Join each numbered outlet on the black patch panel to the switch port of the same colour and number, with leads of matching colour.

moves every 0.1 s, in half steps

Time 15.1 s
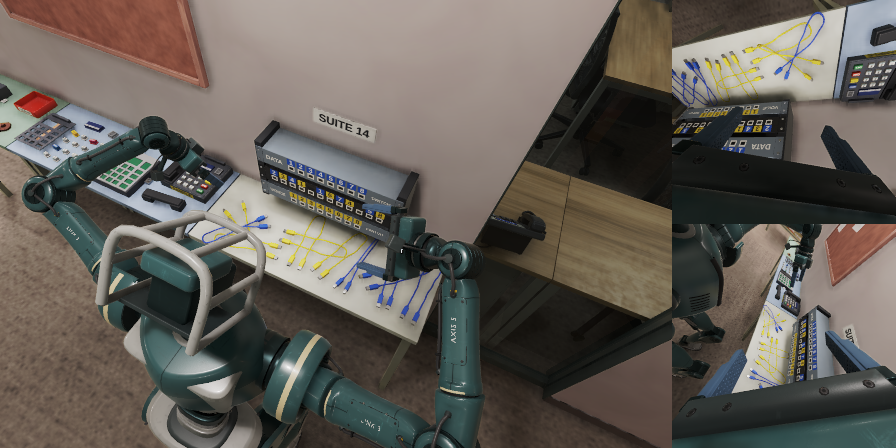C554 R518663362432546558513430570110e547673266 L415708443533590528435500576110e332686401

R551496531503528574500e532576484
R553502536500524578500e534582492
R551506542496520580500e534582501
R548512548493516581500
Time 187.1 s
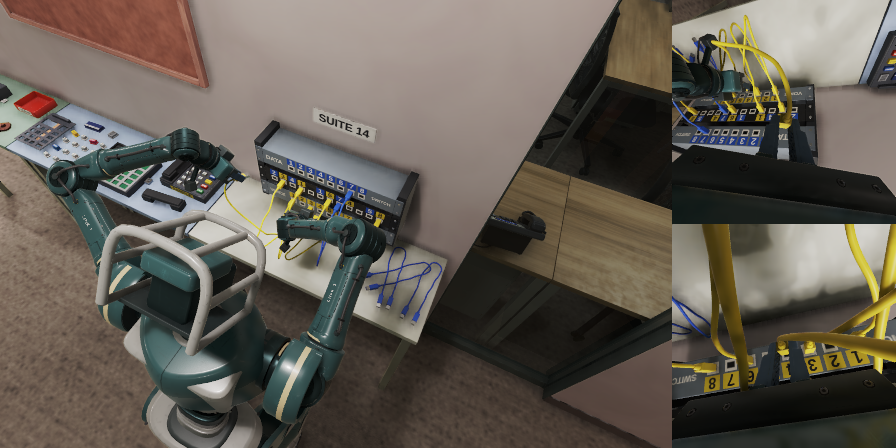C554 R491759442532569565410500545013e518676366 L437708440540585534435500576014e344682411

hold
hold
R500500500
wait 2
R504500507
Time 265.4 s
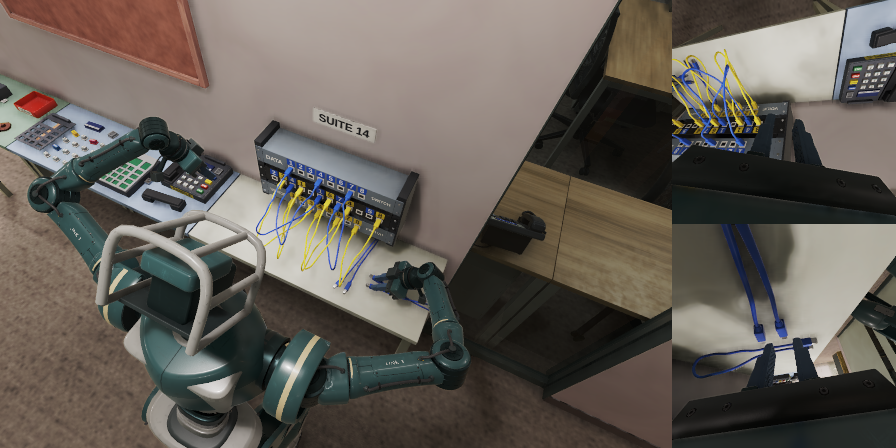C554 R540783396437573525462500407025e567715313 L414708442533590528434500575026e332689403

hold
hold
R496502497
R495506494
R496514493
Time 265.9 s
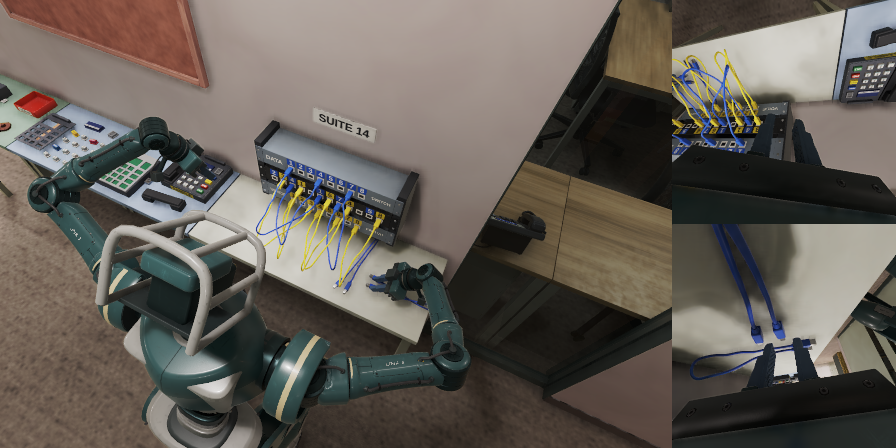C554 R539784395437574525462500407025e567716312 L414708442533590528434500575026e332689403

R498520496
R500522500499500498500
R500522500
R500518500
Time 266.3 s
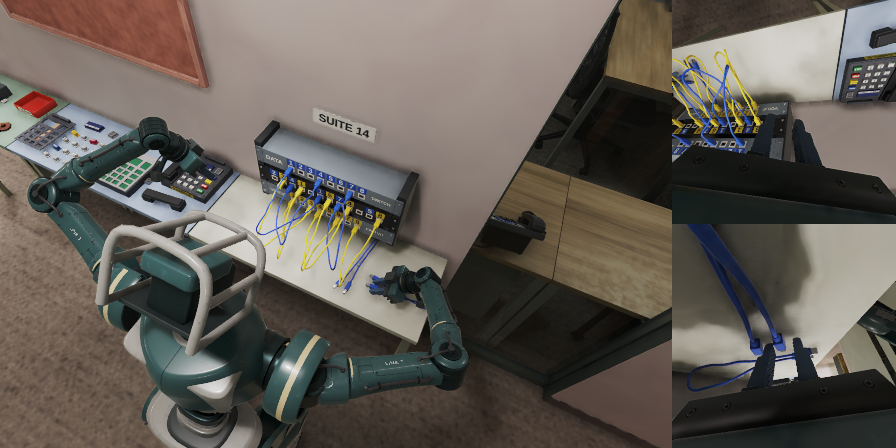C554 R539789395438574525462499407025e567717313 L414708442533590528434500575026e332689403

R500512500
hold
R500502500
hold
hold
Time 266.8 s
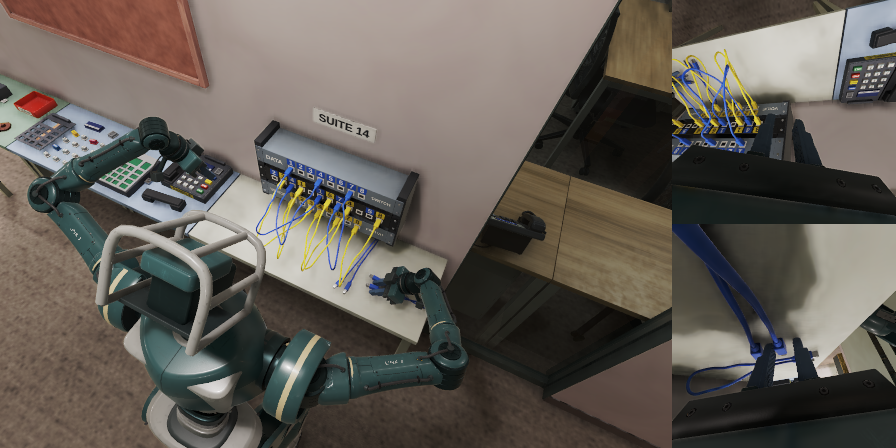C554 R539790395438574525462500407025e567718313 L414708442533590528434500575026e332689403

R500500500500500500474
hold
hold
hold
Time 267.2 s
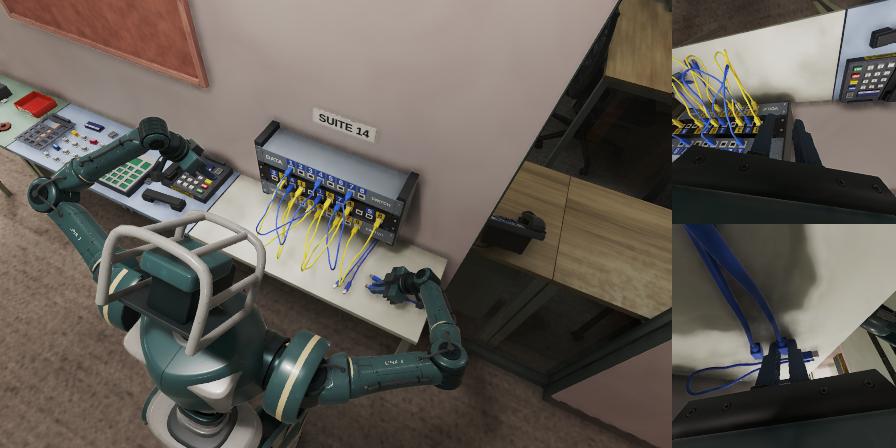C554 R539790395438574525462500407011e567718313 L414708442533590528434500575026e332689403

hold
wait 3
R500480500 L500500500500502500508
R500456500 L502500499500500500500
R501426502e504470485 L517498494496494500500
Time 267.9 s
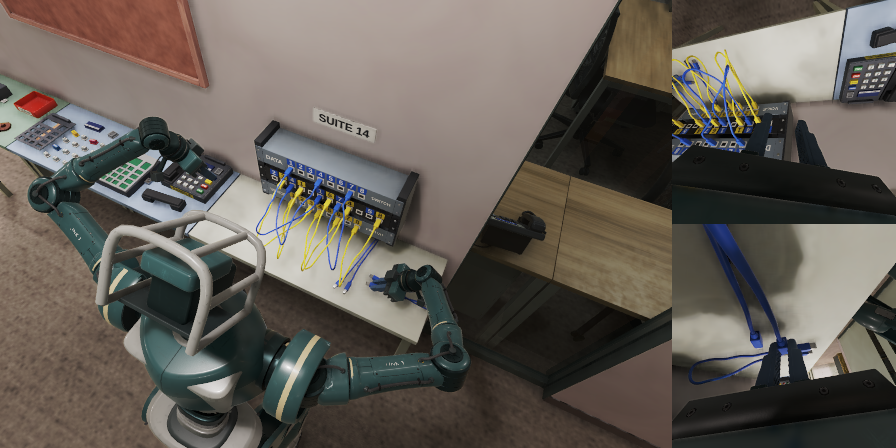C554 R539784395438574525462500407011e567717312 L415708442532590528434501575034e332689403

R499406503501502502500e505462482 L538498486490488498500
R498394505502506504500e502464477 L558500478484480499500
R496392506503510505500e501468475 L569500473479472497500
R497392508504514507500e500472473 L570498475476470496500
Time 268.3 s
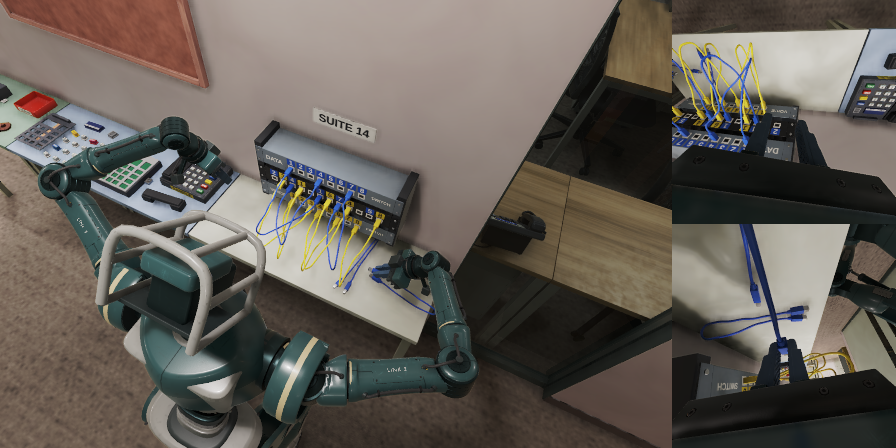C554 R539761396438572530457500410011e568709307 L428708438530593521422511562034e341681408

R495392509504518509500e499474471 L564498476476470496500
R495392512505520511500 L558498478477470498500
R495392512505522511500 L557498479477468498500
R496392511507524510500 L553498481476468496500
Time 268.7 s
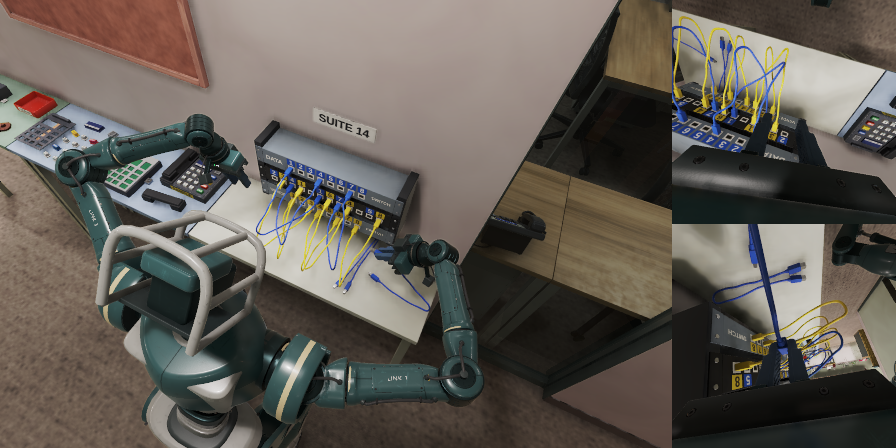C554 R538738398439567542443500418011e567704301 L440707433528595511411521540034e353674412

R495392512508526512500 L550498480476470496500
R495390512511528513500e496480478 L549500481476470496500e541478507
R495390512511528513500e495476476 L549500483478470495500
R495392513512530510500 L547498482479470497500
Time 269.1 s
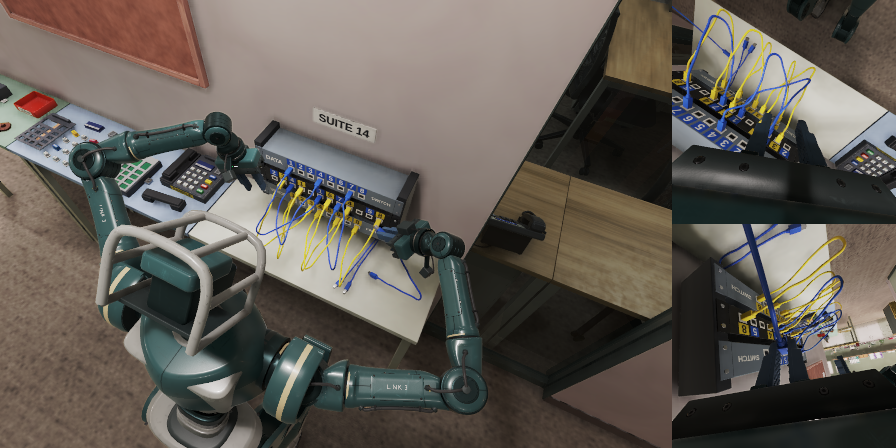C554 R537714400444558559427500431011e567700296 L451707429529596501405529514034e362670413

R495392513512530510500 L547498482477470498500
R495390513514532511500 L548498484476470496500
R495390512514532511500 L548498484476470496500
R493390512515532508500e493470495 L545498483476470496500
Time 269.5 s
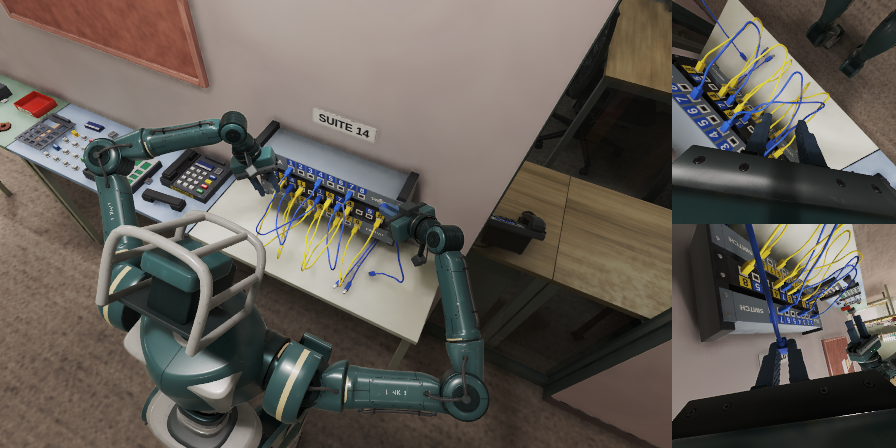C554 R536691403457548576413500451011e566696293 L461707425532594491406531487034e370668415

R493390512515532508500e491462500 L547498482476470496500
R495390512515532508500e490460503 L545500483477470498500
R495392513516532506500 L548500484479468497500
R495392513516532506500 L548500484478468495500
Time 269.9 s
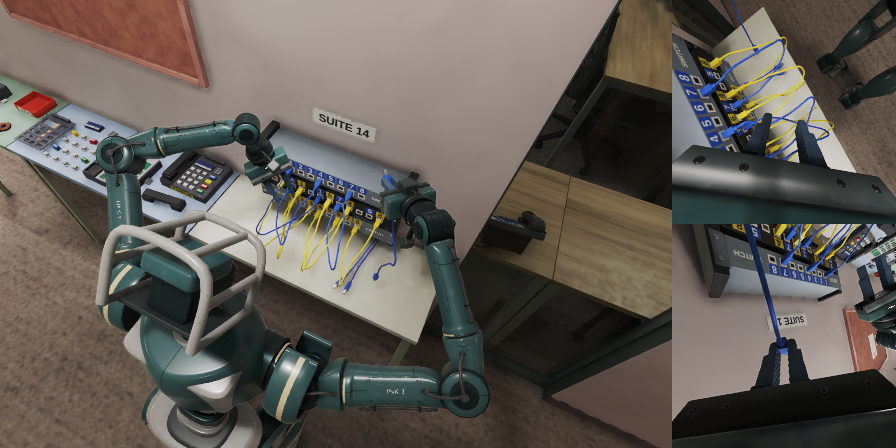C554 R535668406475537590404500473011e564687294 L471706421537591483413528461034e377667416

R493390512515530504500 L547498482476470496500e529494499
R493390512515530504500 L549498483476470496500
R495392512514528502500e471438518 L551498482476470496500
R495392512516528501500e467436518 L553498481476470496500e531512509
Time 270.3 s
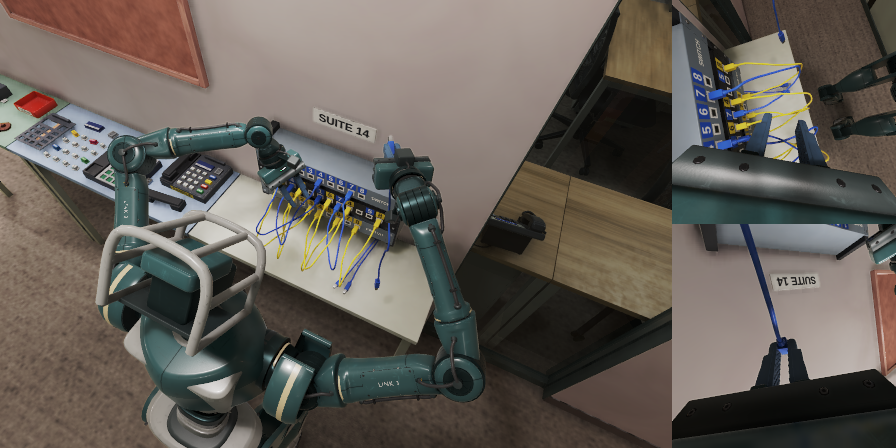C554 R533644409494526596400500494011e559675299 L482706418544587476425521438034e384666416

R495394513513526500500e462436523 L555498480477470498500e530516512
R495392513513524500500e458436527 L558498478477470498500e533520513
R495394512513522498500e451438528 L560498477478470495500e536514509
R495392512513520498500e446440531 L566498472478468495500
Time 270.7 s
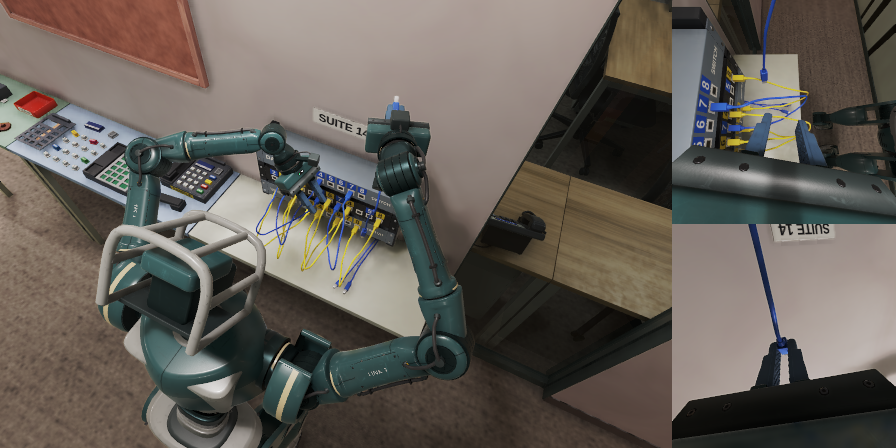C554 R532621411511517598401500511011e550661304 L495706413552581472441510420034e392670418

R495396512511518499500e449448541 L570498470477470498500
R495418509506514499500e460464542 L563500474481476498500
R497446508504508500500 L547500482488484497500
R500472504504504498500 L525500488495492498500
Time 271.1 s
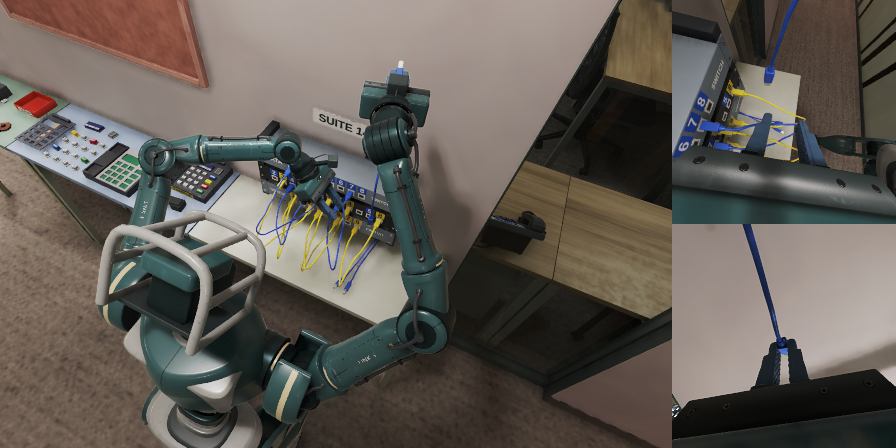C554 R532605413520513597402500520011e541653312 L507706408557577471455500411034e400669417

R500490500
hold
hold
hold
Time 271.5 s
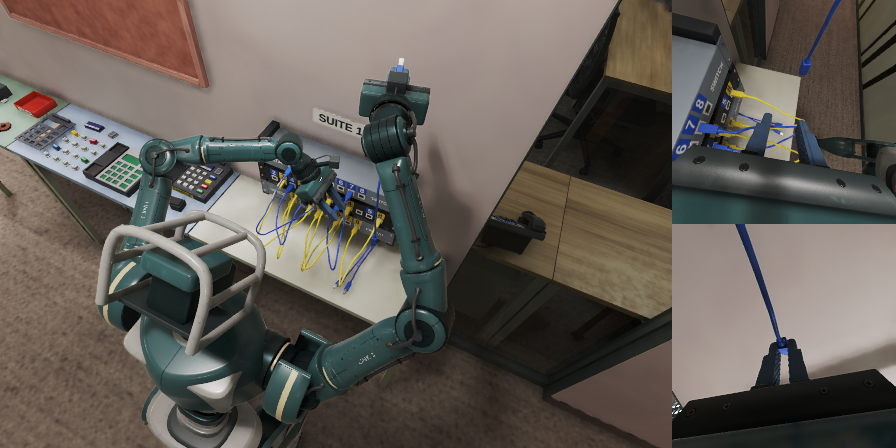C554 R532605413520512597402500521011e540652312 L507706407558577472455500411034e401669416

hold
hold
hold
hold
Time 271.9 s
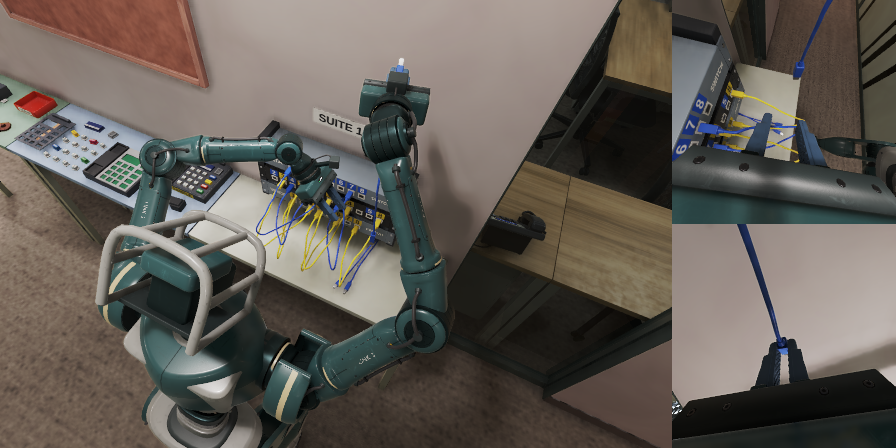C554 R532605413520512597402500520011e540652312 L507706407558577472455500411034e401669416

hold
hold
hold
hold
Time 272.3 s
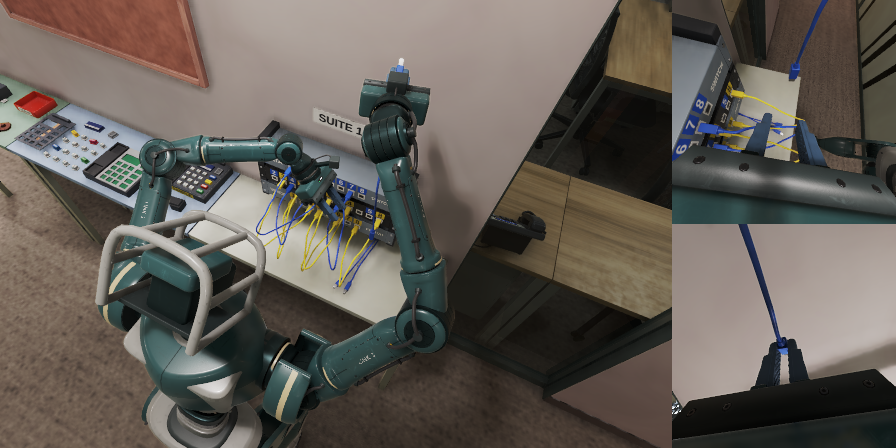C554 R532605413520512597402500520011e540652312 L507706407558577472455500411034e401669416

hold
hold
hold
hold
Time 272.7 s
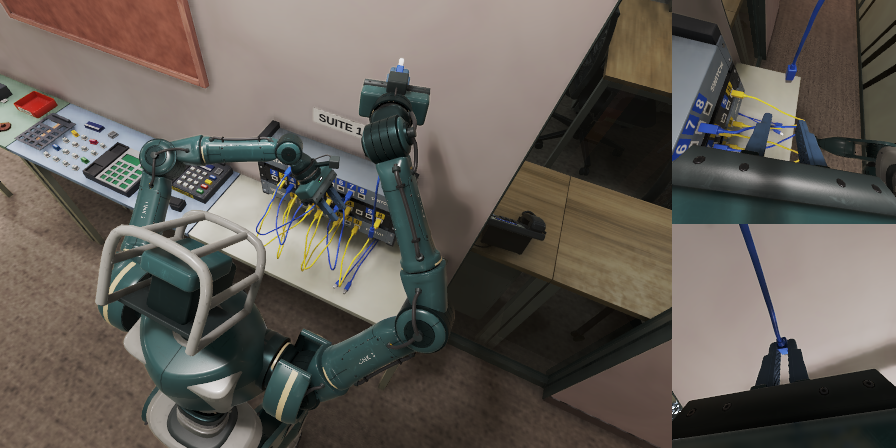C554 R532605413520512597402500520011e540652312 L507706407558577472455500411034e401669416

hold
hold
hold
hold
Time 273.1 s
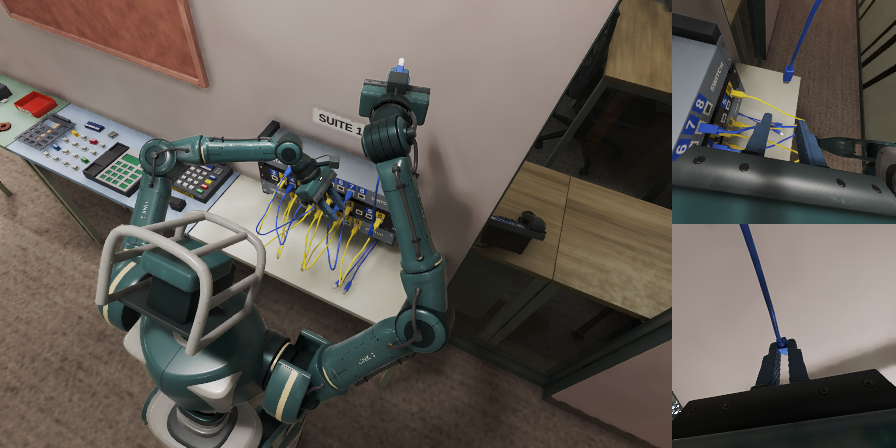C554 R532605413520512597402500520011e540652312 L507706407558577472455500411034e401669416

hold
hold
hold
hold
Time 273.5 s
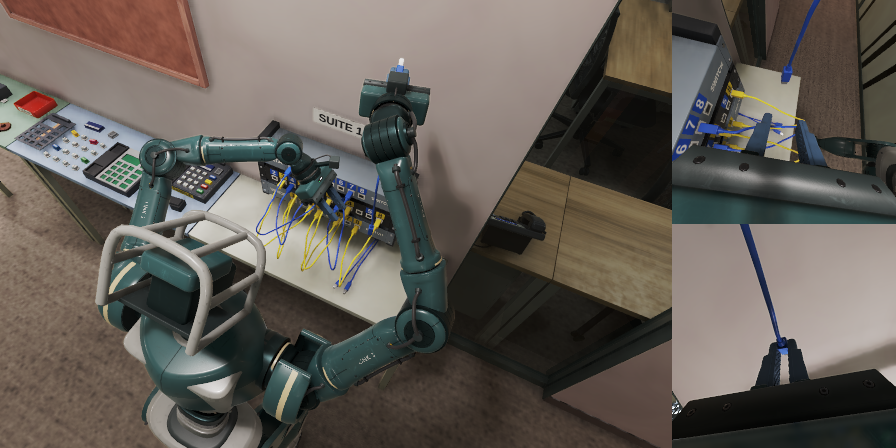C554 R532605413520512597402500520011e540652312 L507706407558577472455500411034e401669416

hold
hold
hold
hold
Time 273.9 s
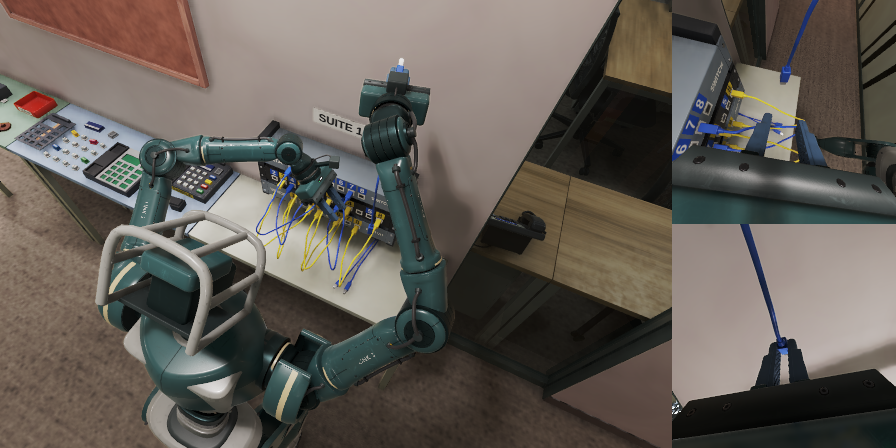C554 R532605413520512597402500520011e540652312 L507706407558577472455500411034e401669416

hold
hold
hold
hold
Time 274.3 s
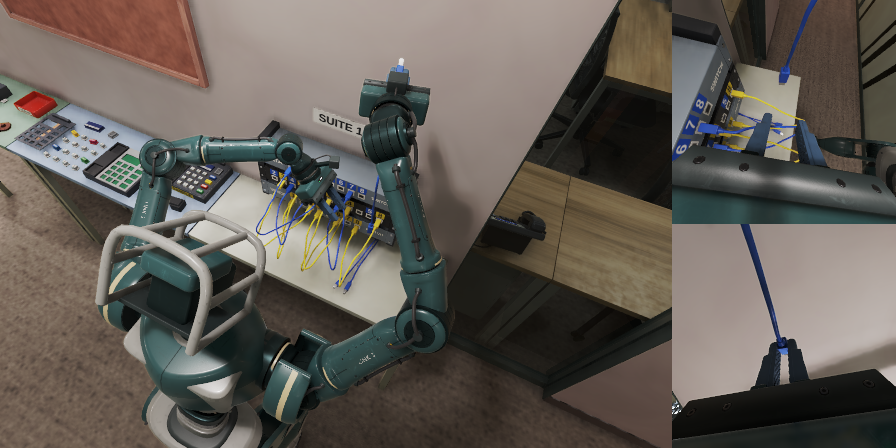C554 R532605413520512597402500520011e540652312 L507706407558577472455500411034e401669416

hold
hold
hold
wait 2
R502500499500506500500
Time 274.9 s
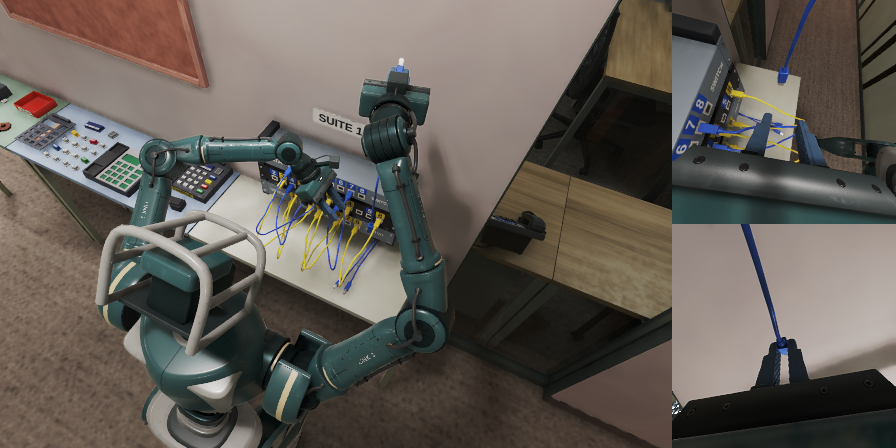C554 R532605413520512597402500520011e540652312 L507706407558577472455500411034e401669416

R505500497500512500500 L503502501
R508500498500518500500 L513508498
R512500497500524500500 L528516493499500498500
R512500497500526500500e484490512 L551526486500504496500
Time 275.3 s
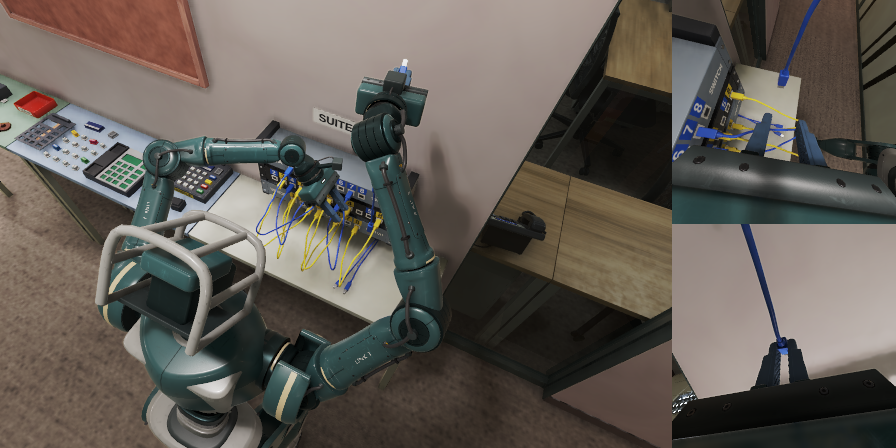C554 R533605412532512594405500533011e537650312 L510707407558576471455500411034e404670417

R511498495500526500500e486492516 L565530482503508492500
R510500497500520500500e486494513 L557522481503508492500
R507500496500514500500e491496509 L539510483501506493500
R503500496500508500500e496498506 L520500490
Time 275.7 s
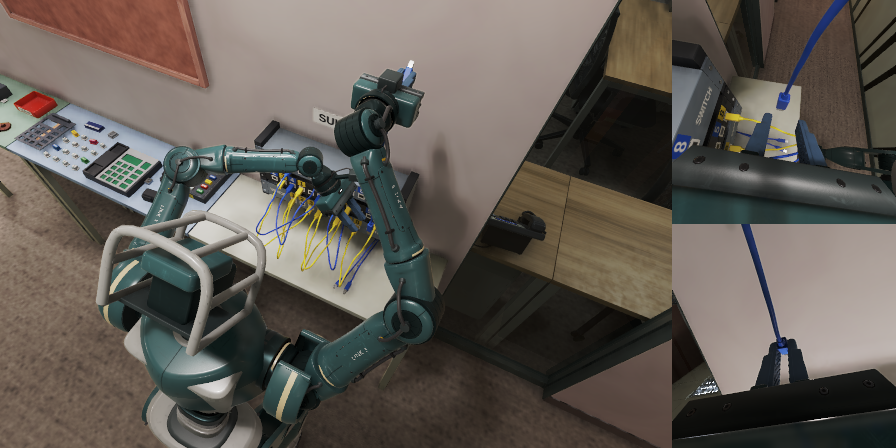C554 R536605412546512588412500547011e535649315 L521712403560574469450504413034e414674416

L507500496
hold
hold
L500500500
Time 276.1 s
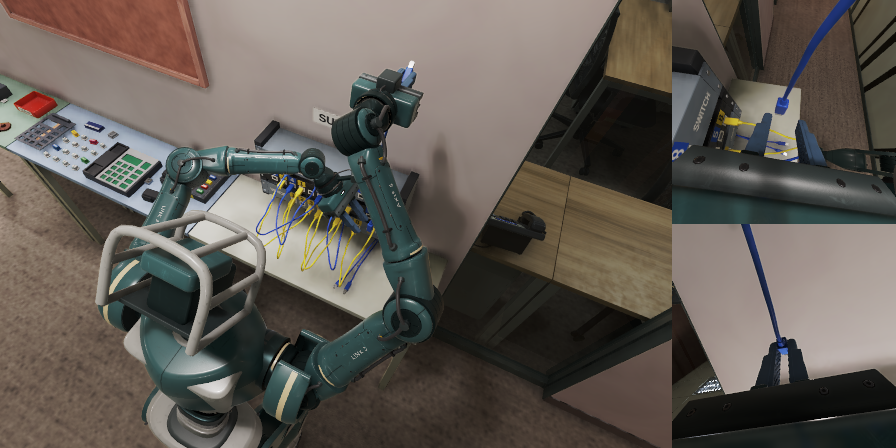C554 R535605411547512587412500548011e535649315 L522712403560573469450504413034e414674416

hold
hold
L508500503
L517500503503498501500
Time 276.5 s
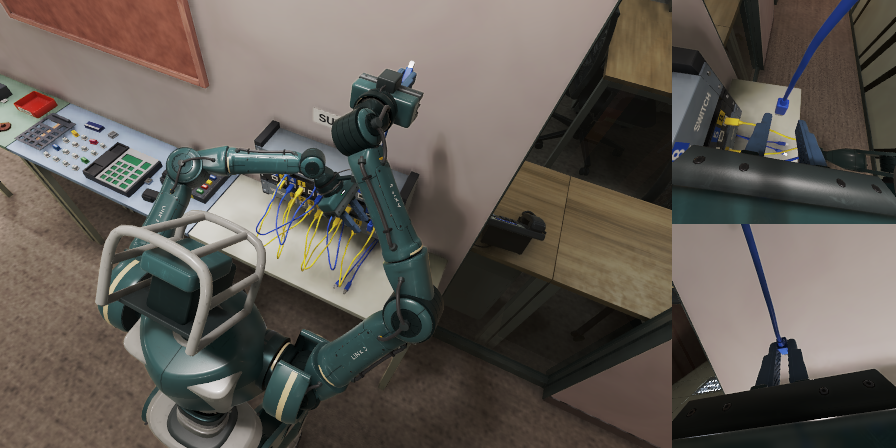C554 R535605411547512587412500548011e535649315 L523712403561573469450504413034e415675415

L523502498504498500500
L525500492
L520502490502500499500
L513500494
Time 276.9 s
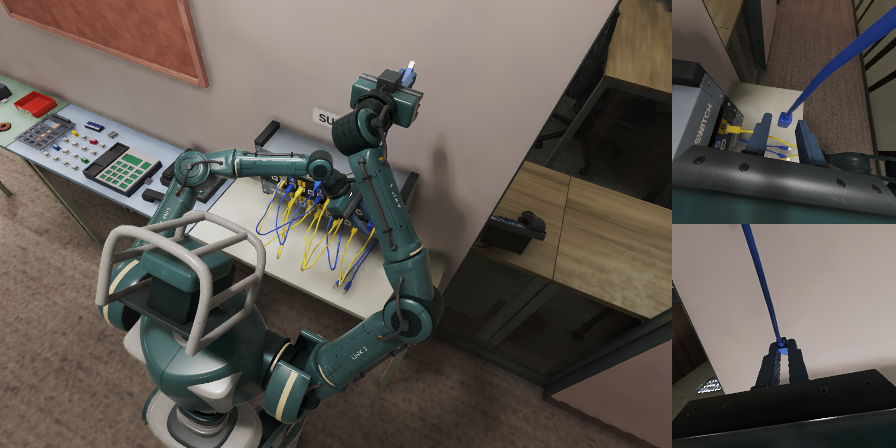C554 R536605411547512587412500548011e535649315 L528712402561574471451506413034e420675413

L506500495
hold
hold
L500500500500500500466
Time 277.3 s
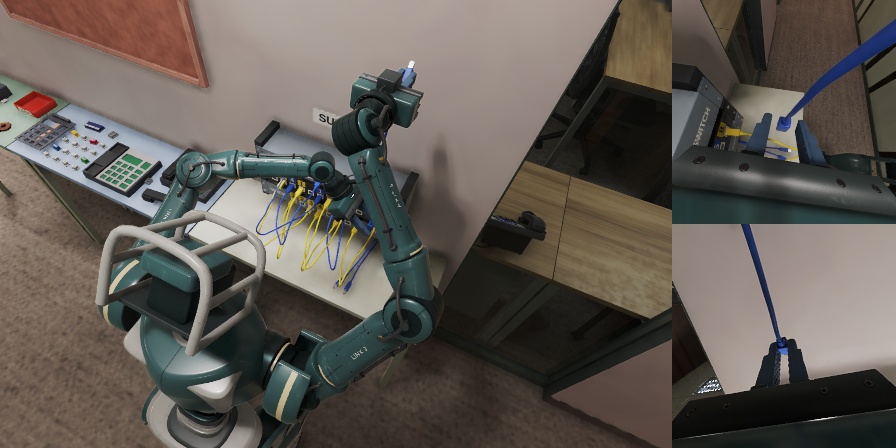C554 R536605411547512587412500548011e535649315 L529712401561574471451506413034e420675413

hold
hold
hold
hold
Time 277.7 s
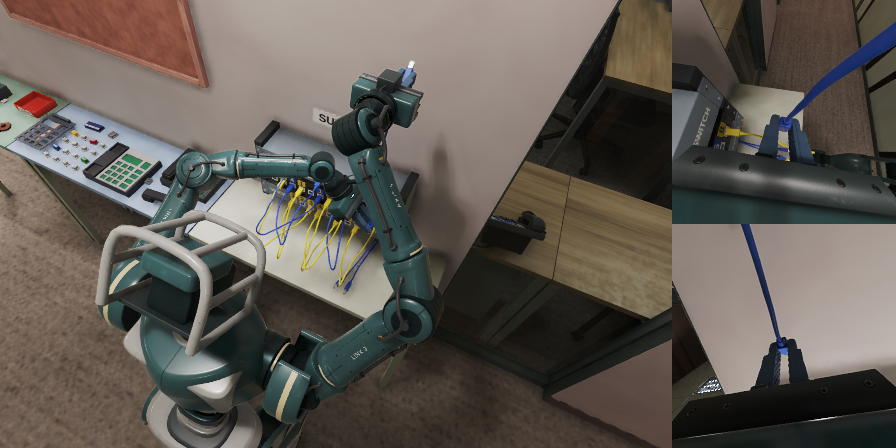C554 R536605411547512587412500548011e535649315 L529712401561574471451506413014e421675413

hold
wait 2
L480502510503502501500
L460504519508504503500
L441506529516512506500
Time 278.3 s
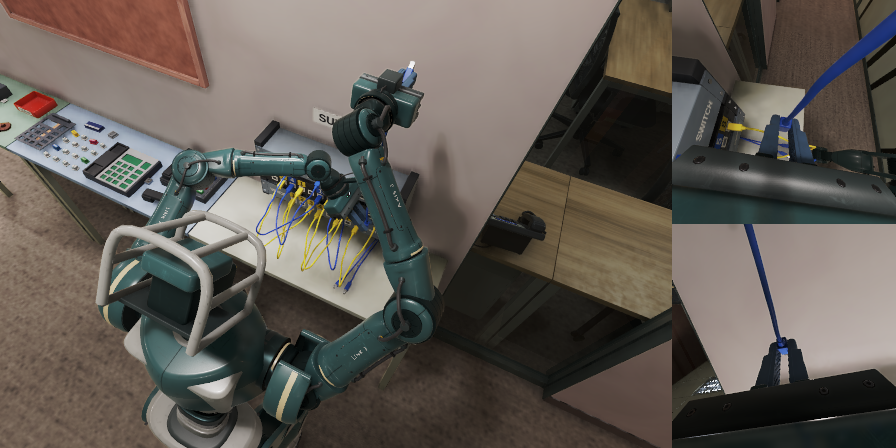C554 R536605411547512587412500548011e535649315 L525712403560575472450508414014e417674414

L429510532524518508500e453482509
L429510532529522510500e455478504
L434508530530522512500e462480500
L440508527530522512500e468482498
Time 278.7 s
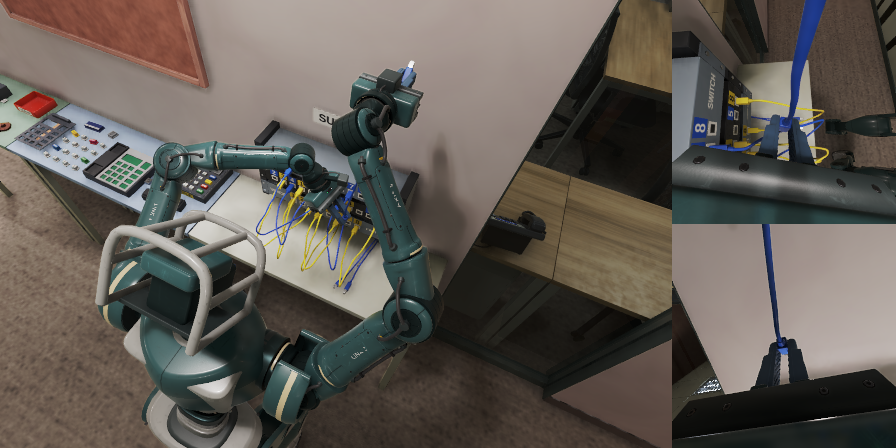C554 R535605411547512587412500548011e535649315 L510714410551584480437521425014e407670416

R498502501 L444508527529520510500e470482497
R489516501498500501500 L448508525529520510500
R481538502496500502500 L449508523529522510500
R470564503493500504500 L451508522530522512500
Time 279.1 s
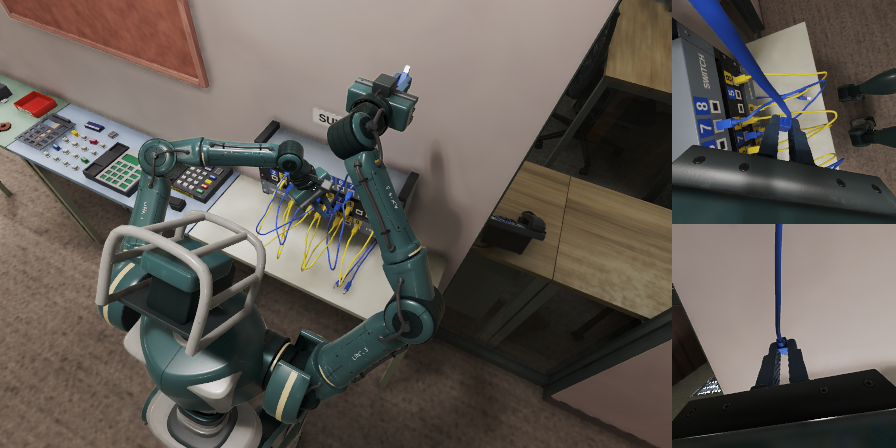C554 R533609412547513587412500548011e536650315 L498716415542590492424530442014e400667415

R460586504487500506500e513506494 L453506523530520512500
R453596505483500511500e505504497 L455504522529520510500
R449598505479500512500e501502506 L454506520529522510500
R450598507477500511500e498502514 L455506522529522510500
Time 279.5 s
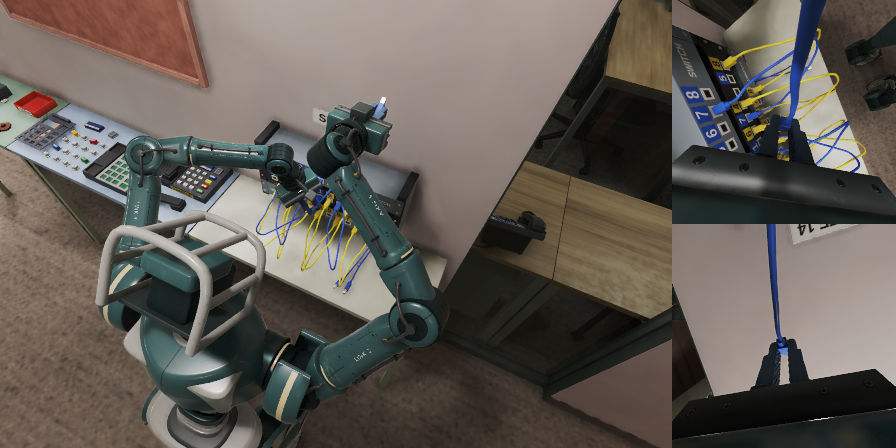C554 R524628413546526585412500548011e537651314 L488717420535593507414535462014e394664414

R452598506475500512500e495500518 L455506522529520510500
R452598506474500515500e493500521 L455506522529520510500
R451600504472500516500e493500526 L455506522529522510500
R451600504472500516500e491502531 L455506522528520511500
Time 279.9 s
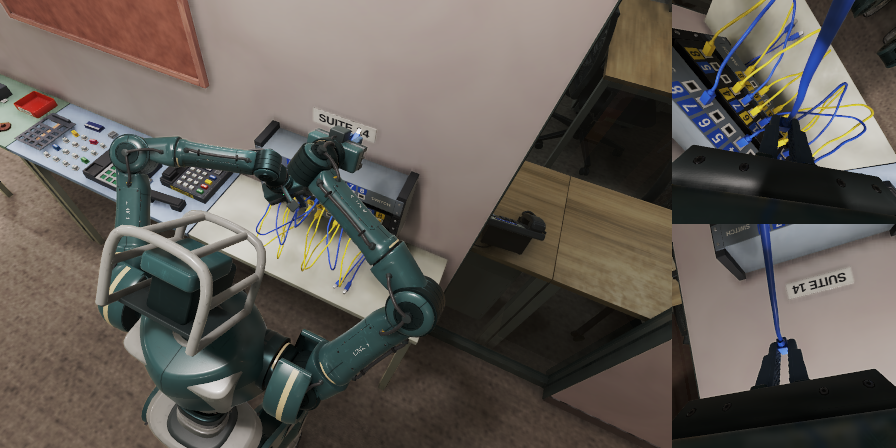C554 R513649414543546578412500548011e536651319 L479718425530593522407534484014e387661412

R451598504472500516500e490504534 L455508522528520511500
R451598504472500516500e490504538 L454508525530522512500
R450598507472500516500e489506541 L454508525529522510500
R452598506473500513500e488510544 L452508525529520510500
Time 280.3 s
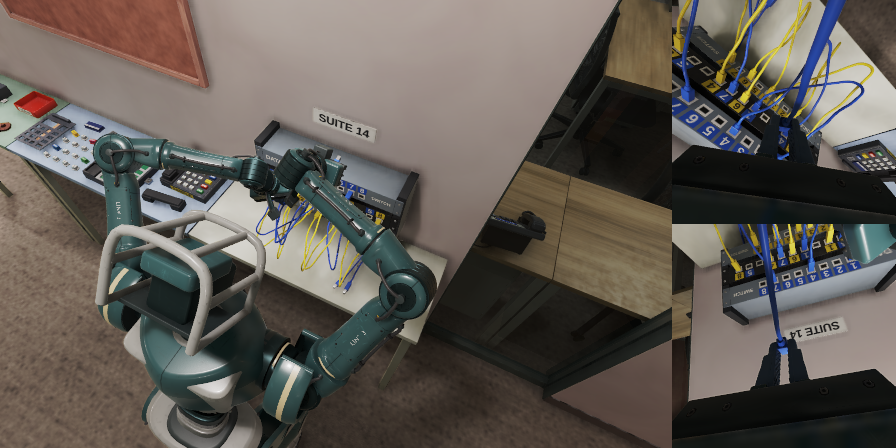C554 R503670415536565567412500548011e534652327 L469720429528588537404527506014e380660411

R451598504473498513500e488514544 L451510528529520510500
R451594504476498514500e489514545 L450510531529520510500
R451596504477500513500e489516545 L450512533529520510500
R451596504481500511500e487518546 L449516536529522510500
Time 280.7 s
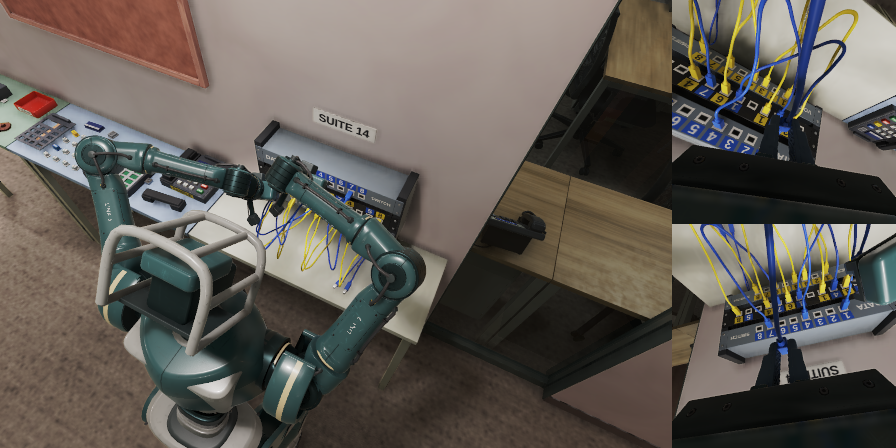C554 R492691416529579554412500548011e531655337 L458722436528580552405517526014e369661410

R453592505484500508500e486520545 L447522541529522510500
R464572504487500506500e489516537 L453530554528520511500e450538511
R476550501493500504500 L465540566525518510500e457568530
R487524502497500504500 L489554574516510506500e483574542
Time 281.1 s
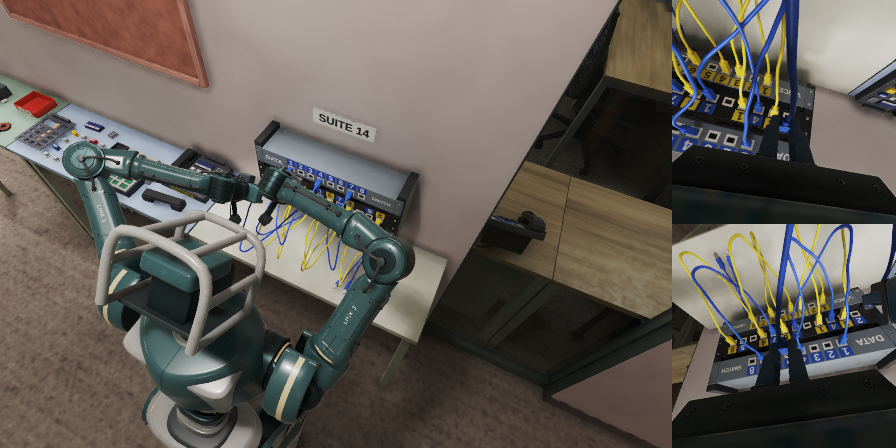C554 R484707417525585546412500548011e528658345 L448729447532571563410502543014e359670412

R496508502 L510560575507504501500e512554539
L520550559e527528527
L517534540
L510516520
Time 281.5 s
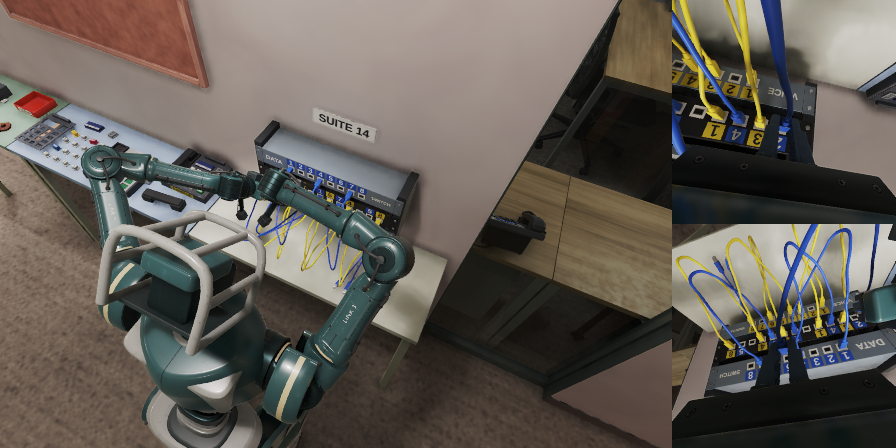C554 R484708417525585546412500548011e528659345 L451739460532569565410500544014e362679419

L504506507
hold
hold
hold
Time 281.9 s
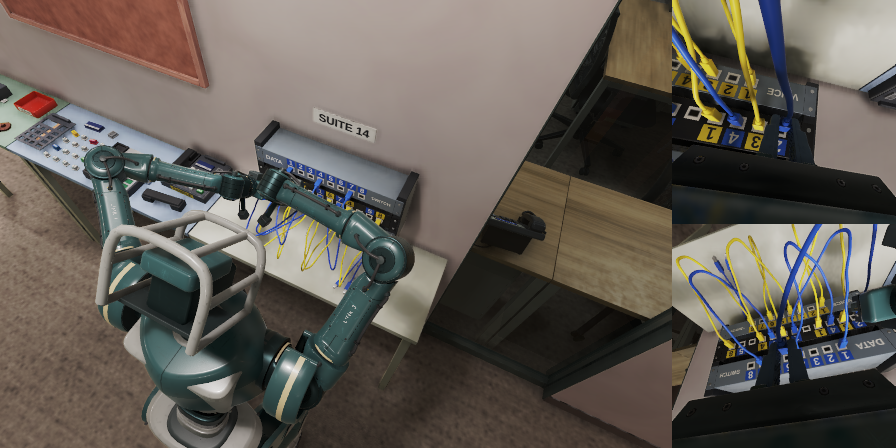C554 R484708417525585546412500548011e528659345 L451740461532569565410501544014e363679419

L505500506
L509500514503500501500
L507500514
L505500511
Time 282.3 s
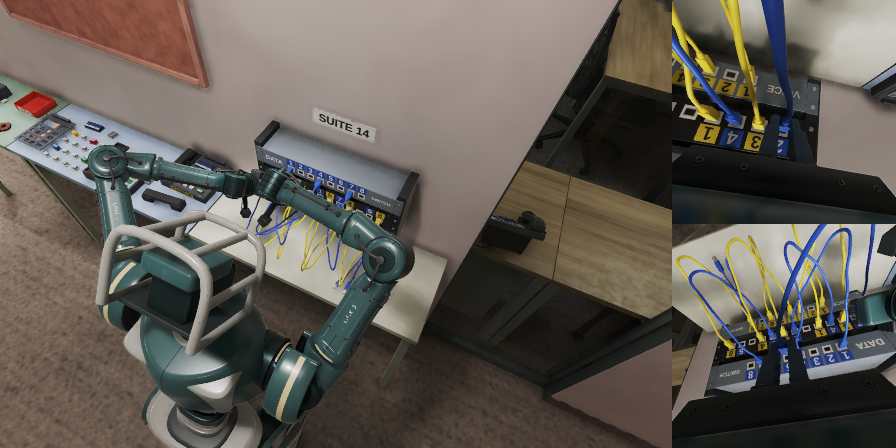C554 R484708417525585546412500548011e528659345 L453740463532569565410500544014e364679420

L505500511
L505500511
L505500511
L505502511
